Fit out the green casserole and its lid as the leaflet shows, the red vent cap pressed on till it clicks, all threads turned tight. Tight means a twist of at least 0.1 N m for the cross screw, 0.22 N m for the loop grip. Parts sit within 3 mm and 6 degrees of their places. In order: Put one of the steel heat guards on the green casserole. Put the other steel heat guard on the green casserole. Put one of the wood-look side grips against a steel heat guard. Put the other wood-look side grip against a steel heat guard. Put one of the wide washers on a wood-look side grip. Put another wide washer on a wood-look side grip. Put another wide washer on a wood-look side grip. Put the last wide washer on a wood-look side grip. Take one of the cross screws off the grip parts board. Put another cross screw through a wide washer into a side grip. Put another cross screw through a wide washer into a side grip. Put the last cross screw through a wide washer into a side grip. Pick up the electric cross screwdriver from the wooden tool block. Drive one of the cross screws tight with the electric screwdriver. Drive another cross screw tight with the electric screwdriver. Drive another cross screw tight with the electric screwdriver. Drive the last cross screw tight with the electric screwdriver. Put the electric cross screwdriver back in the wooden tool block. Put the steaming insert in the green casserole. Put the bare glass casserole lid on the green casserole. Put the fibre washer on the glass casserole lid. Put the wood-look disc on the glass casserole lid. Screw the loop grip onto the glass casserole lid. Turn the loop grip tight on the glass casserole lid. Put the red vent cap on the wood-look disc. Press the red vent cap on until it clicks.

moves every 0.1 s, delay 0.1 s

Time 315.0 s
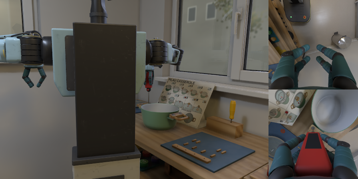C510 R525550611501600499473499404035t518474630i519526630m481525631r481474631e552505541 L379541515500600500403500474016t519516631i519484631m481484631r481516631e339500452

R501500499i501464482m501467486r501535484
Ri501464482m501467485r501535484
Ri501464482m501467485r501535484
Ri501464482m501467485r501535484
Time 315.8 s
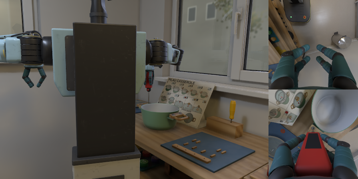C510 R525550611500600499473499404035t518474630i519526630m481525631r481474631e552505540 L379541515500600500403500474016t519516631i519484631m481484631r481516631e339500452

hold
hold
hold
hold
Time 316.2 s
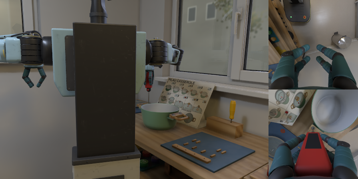C510 R525550611500600499473499404035t518474630i519526630m481525631r481474631e552505540 L379541515500600500403500474016t519516631i519484631m481484631r481516631e339500452

hold
hold
R500500499
hold
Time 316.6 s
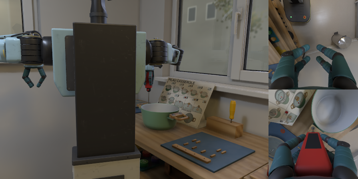C510 R525550611500600499473499404035t518474630i519526630m481525631r481474631e552505540 L379541515500600500403500474016t519516631i519484631m481484631r481516631e339500452

hold
hold
hold
hold
R500500499
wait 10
R500501498
hold
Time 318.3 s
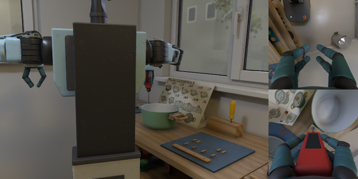C510 R525550611501600499473499404035t518474630i519526630m481525631r481474631e552505540 L379541515500600500403500474016t519516631i519484631m481484631r481516631e339500452

hold
hold
hold
hold
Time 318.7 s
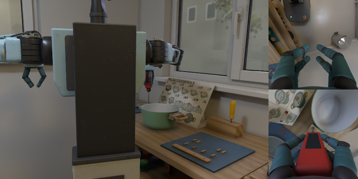C510 R525550611501600499473499404035t518474630i519526630m481525631r481474631e552505540 L379541515500600500403500474016t519516631i519484631m481484631r481516631e339500452

hold
hold
hold
R501500499
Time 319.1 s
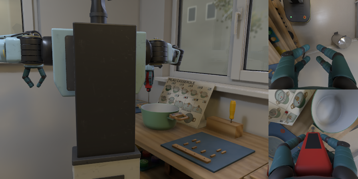C510 R525550611501600499473499404035t518474630i519525630m481525631r481474631e552505540 L379541515500600500403500474016t519516631i519484631m481484631r481516631e339500452

hold
hold
hold
R500500499
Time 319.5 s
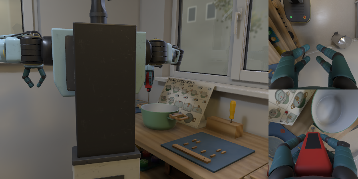C510 R525550611500600499473499404035t518474630i519525630m481525631r481474631e552505540 L379541515500600500403500474016t519516631i519484631m481484631r481516631e339500452

hold
hold
hold
hold
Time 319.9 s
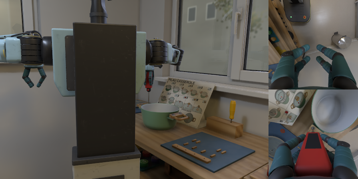C510 R525550611500600499473499404035t518474630i519525630m481525631r481474631e552505540 L379541515500600500403500474016t519516631i519484631m481484631r481516631e339500451

hold
hold
hold
hold
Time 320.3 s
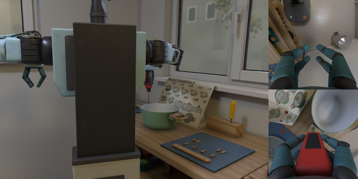C510 R525550611500600499473499404035t518474630i519525630m481525631r481474631e552505540 L379541515500600500403500474016t519516631i519484631m481484631r481516631e339500451

R499498499
R499498498500499501500
R499498498500497501500
hold
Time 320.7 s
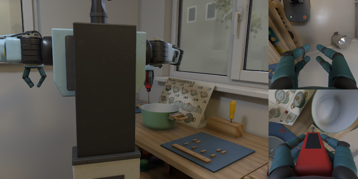C510 R525550611500600499474499403035t518474630i519525630m481525631r481474631e552505540 L379541516500600500403500474016t519516631i519484631m481484631r481516631e339500452

R500497498
R500495499
R500494499
hold
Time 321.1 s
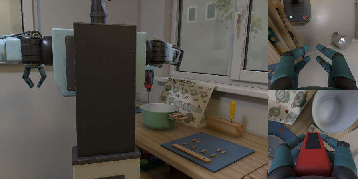C510 R525549611500600499476499403035t518474630i519526630m481525631r481474631e552504540 L379541516500600500403500474016t519516631i519484631m481484631r481516631e339500451

R500496498
R500497498
hold
hold
hold
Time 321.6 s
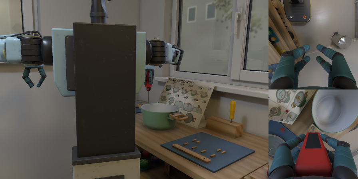C510 R525549611500600499476499403035t518474630i519526630m481525631r481474631e552504540 L379541516500600500403500474016t519516631i519484631m481484631r481516631e339500451

hold
R496494496
R492490492
R482488484501500500500
R475489478501501500500
R473491476
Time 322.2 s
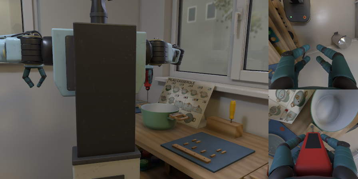C510 R522547609500600499476499403035t518474630i519526630m481525631r481474631e554504540 L379541516500600500403500474016t519516631i519484631m481484631r481516631e339500451

R477493479
R485495486
R492497492
hold
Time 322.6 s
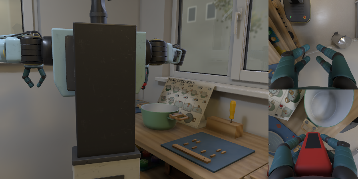C510 R514545603500600500475500403035t518474630i519526630m481525631r481474631e555504539 L379541515500600500403500474016t519516631i519484631m481484631r481516631e339500451

hold
hold
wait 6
R500500498
R500502498
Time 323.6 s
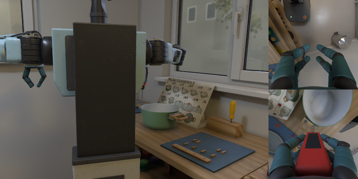C510 R514545603500600500475499403035t518474630i519526630m481525631r481474631e555504539 L379541516500600500403500474016t519516631i519484631m481484631r481516631e339500451

R500504498
R501505498
R501505498500500501500
R501505498
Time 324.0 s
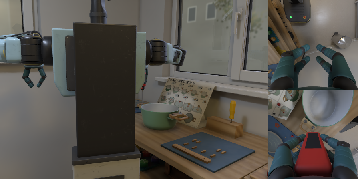C510 R514547602500600500475499403035t518474630i519526630m481525631r481474631e555505539 L379541516500600500403500474016t519516631i519484631m481484631r481516631e339500451

R500505499
R500505499
R500504499
hold
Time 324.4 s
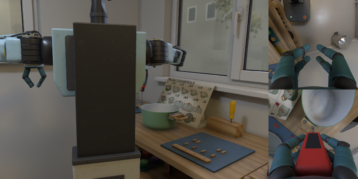C510 R514549602499600499475499403035t518474630i519525630m481525631r481474631e555506539 L379541516500600500403500474016t519516631i519484631m481484631r481516631e339500451

R500498499
R500498499
hold
hold
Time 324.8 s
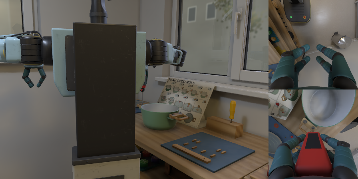C510 R514549603499600500475499403035t518474630i519526630m481525631r481474631e555506539 L379541516500600500403500474016t519516631i519484631m481484631r481516631e339500452

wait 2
R500499498
R500500498
R500502498
R500504498
hold
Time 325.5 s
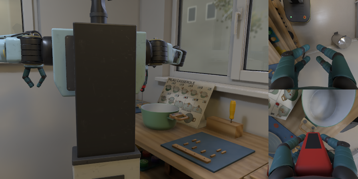C510 R514549602499600500475500403035t518474630i519525630m481525631r481474631e556506539 L379541515500600500403500474016t519516631i519484631m481484631r481516631e339500451

hold
hold
hold
hold
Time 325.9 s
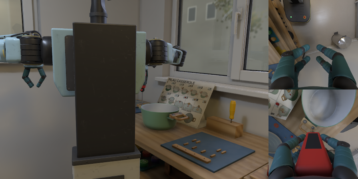C510 R514549602499600500475500403035t518474630i519525630m481525631r481474631e555506539 L379541515500600500403500474016t519516631i519484631m481484631r481516631e339500452

hold
hold
hold
R501504499
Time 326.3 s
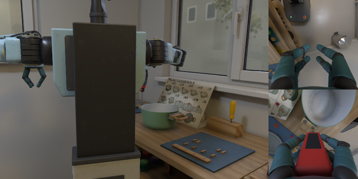C510 R514549602499600500475500403035t518474630i519525630m481525631r481474631e555506539 L379541515500600500403500474016t519516631i519484631m481484631r481516631e339500452

hold
hold
hold
hold
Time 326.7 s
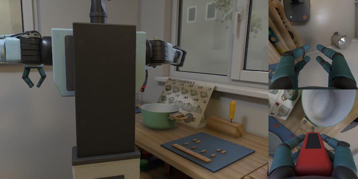C510 R514549602499600500475500403035t518474630i519525630m481525631r481474631e556506539 L379541515500600500403500474016t519516631i519484631m481484631r481516631e339500452

hold
hold
hold
hold
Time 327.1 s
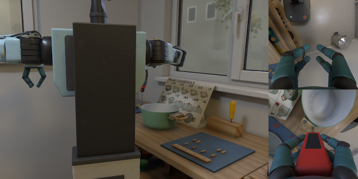C510 R514549602499600500475500403035t518474630i519525630m481525631r481474631e556506539 L379541515500600500403500474016t519516631i519484631m481484631r481516631e339500452

hold
hold
hold
hold
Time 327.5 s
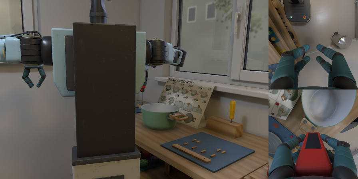C510 R514549602499600500475500403035t518474630i519525630m481525631r481474631e556506539 L379541515500600500403500474016t519516631i519484631m481484631r481516631e339500452

R500503499
hold
R500504499
hold
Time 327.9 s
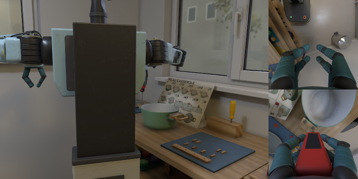C510 R514549602499600500475500403035t518474630i519525630m481525631r481474631e555506539 L379541515500600500403500474016t519516631i519484631m481484631r481516631e339500452

hold
hold
hold
hold
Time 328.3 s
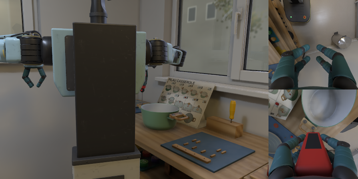C510 R514549602499600500475500403035t518474630i519525630m481525631r481474631e555506539 L379541515500600500403500474016t519516631i519484631m481484631r481516631e339500452

hold
hold
hold
hold
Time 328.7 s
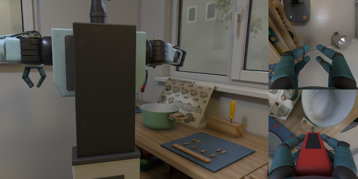C510 R514549602499600500475500403035t518474630i519525630m481525631r481474631e555506539 L379541515500600500403500474016t519516631i519484631m481484631r481516631e339500452

hold
hold
hold
R501504499
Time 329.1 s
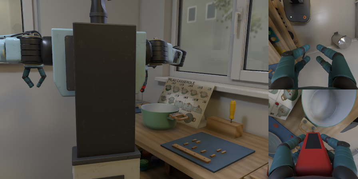C510 R514550602499600500475500403035t518474630i519525630m481525631r481474631e555506539 L379541515500600500403500474016t519516631i519484631m481484631r481516631e339500452

hold
hold
hold
hold
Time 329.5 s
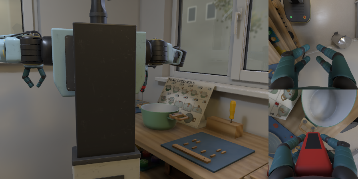C510 R514550602499600500475500403035t518474630i519525630m481525631r481474631e555506539 L379541515500600500403500474016t519516631i519484631m481484631r481516631e339500452

hold
hold
hold
R500502499
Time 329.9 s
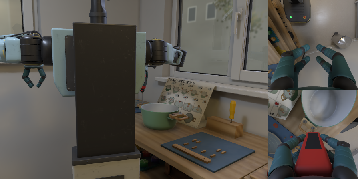C510 R514550602499600500475500403035t518474630i519525630m481525631r481474631e555506539 L379541515500600500403500474016t519516631i519484631m481484631r481516631e339500452

hold
hold
hold
R501502498
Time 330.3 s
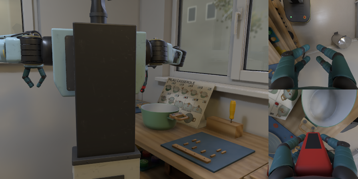C510 R514550602499600500475500403035t518474630i519525630m481525631r481474631e555506539 L379541515500600500403500474016t519516631i519484631m481484631r481516631e339500452

hold
hold
R500501499
hold
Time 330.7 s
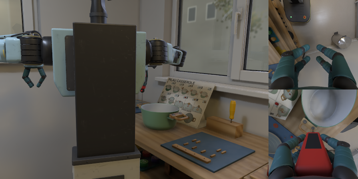C510 R514550602499600500475500403035t518474630i519525630m481525631r481474631e556506538 L379541515500600500403500474016t519516631i519484631m481484631r481516631e339500452

hold
hold
hold
hold
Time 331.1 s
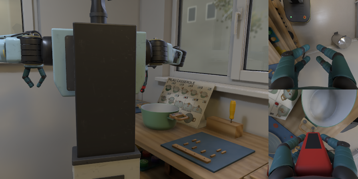C510 R514550602499600500475500403035t518474630i519525630m481525631r481474631e555506539 L379541515500600500403500474016t519516631i519484631m481484631r481516631e339500452

hold
hold
hold
hold
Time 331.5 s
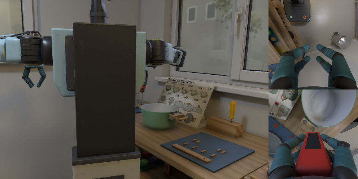C510 R514550602499600500475500403035t518474630i519525630m481525631r481474631e555506539 L379541515500600500403500474016t519516631i519484631m481484631r481516631e339500452

hold
hold
hold
hold
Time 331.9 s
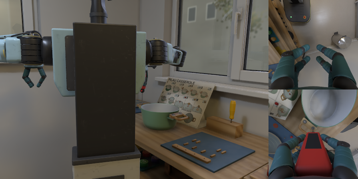C510 R514550602499600500475500403035t518474630i519525630m481525631r481474631e555506539 L379541515500600500403500474016t519516631i519484631m481484631r481516631e339500452

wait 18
R500501498
hold
hold
R501501499
hold
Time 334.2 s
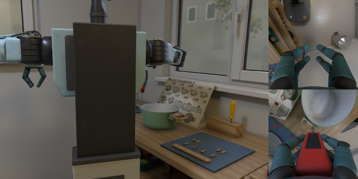C510 R514550602499600500475500403035t518474630i519525630m481525631r481474631e556506538 L379541515500600500403500474016t519516631i519484631m481484631r481516631e339500452

hold
hold
hold
hold
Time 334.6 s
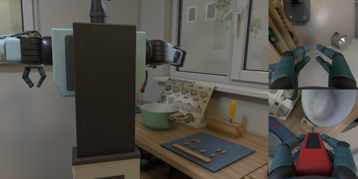C510 R514550602499600500475500403035t518474630i519525630m481525631r481474631e556506538 L379541515500600500403500474016t519516631i519484631m481484631r481516631e339500452

hold
hold
R500500499
hold
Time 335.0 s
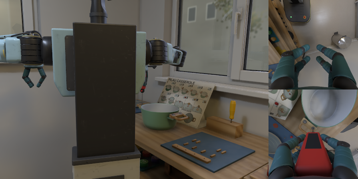C510 R514550602499600500475500403035t518474630i519525630m481525631r481474631e556506538 L379541515500600500403500474016t519516631i519484631m481484631r481516631e339500452

hold
hold
hold
R500499498
